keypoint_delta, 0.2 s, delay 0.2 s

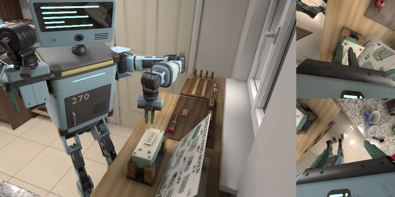R -361 343 565, 0 100 0, -75 0 -66, 110. L 16 576 781, -2 100 -8, 98 0 -18, 16. Base. Camera 760, 1 50 87, 100 -2 0

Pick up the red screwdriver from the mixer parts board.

R500500500 L500500500500501500500500500 B491512545
